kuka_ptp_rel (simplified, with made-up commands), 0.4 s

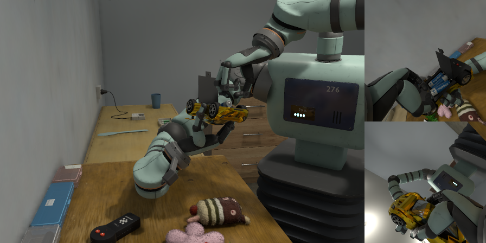R joints 52 36 -37 75 -38 121 -103, 458 -117 239, -8 29 95, -84 49 -22, 55, tips 11 4 104, 16 72 105, 1 72 105. L joints 126 40 -80 106 -125 77 -130, 449 -95 265, 16 -8 -98, -84 51 -17, 3, tips 15 -27 91, 16 -48 92, 6 -36 62. Torso joints 232. Camera 1019 190 397, -78 -56 -27, -58 81 0

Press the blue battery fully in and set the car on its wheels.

R: GRIP(40.3)
L: PTP_REL {A1 -0.45, A2 -0.54, A3 -0.30, A4 0.21, A5 -0.80, A6 -0.25, A7 0.97}
L: GRIP(0.0)
L: SET_thumb({thumb_x 0.3, thumb_y -5.3, thumb_z -0.4})
L: SET_index({index_x 0.6, index_y 3.0, index_z -0.8})
